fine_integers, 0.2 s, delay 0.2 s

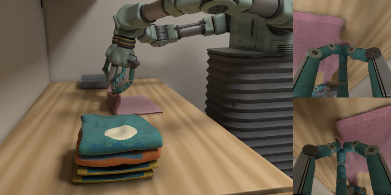R 642 -74 84, 22 11 -97, -73 68 -9, 2, tips 0 -11 144, 8 5 143, -6 1 142. L 640 127 89, 22 -10 -97, 65 76 6, 1, tips 0 8 143, 6 -2 143, -9 -3 143. Base. Camera 705 1041 289, -18 -95 -24, -98 18 0
64165,-7438,8351,-11717,26500,153,206,0,-1068,14378,849,485,14271,-646,147,14153,63997,12661,8888,10126,27179,-331,58,0,827,14286,649,-209,14259,-930,-302,14318,0,0,0

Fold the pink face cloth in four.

63071,-7436,8931,-11839,26102,-154,1308,0,827,13209,-1525,-904,12429,1486,-902,12376,62541,12721,9390,9891,26979,-253,1581,0,-921,13112,-1676,949,12402,1622,949,12353,-6,5,-1
